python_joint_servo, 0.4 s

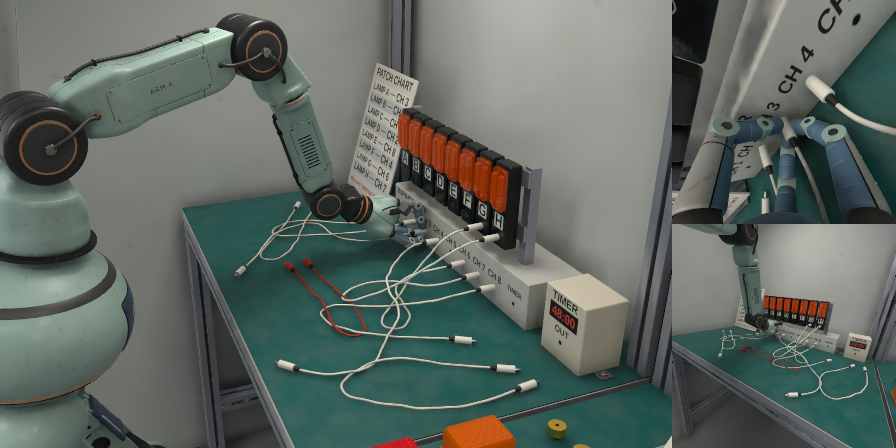R joints -16 63 90 -161 44 -10, 692 159 36, 89 3 -46, -46 -2 -89, 6, tips 0 -9 139, 5 12 144, -6 9 144. Torso joints 280. Base. Camera 23 -1136 681, 32 86 -40, 94 -35 -2
arm.servo_j([-0.282, 1.107, 1.563, -2.803, 0.770, -0.166])
arm.gripper.move(0.006)
arm.move_thumb(0.000, -0.009, 0.139)
arm.move_index(0.005, 0.012, 0.144)
arm.move_middle(-0.006, 0.009, 0.144)
torso.move(0.280)
base.move(0.000, 0.000, 0.000)

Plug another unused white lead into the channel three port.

arm.servo_j([-0.280, 1.114, 1.551, -2.803, 0.760, -0.166])
arm.gripper.move(0.000)
arm.move_thumb(0.000, -0.006, 0.138)
arm.move_index(-0.002, 0.005, 0.140)
arm.move_middle(0.002, 0.003, 0.140)
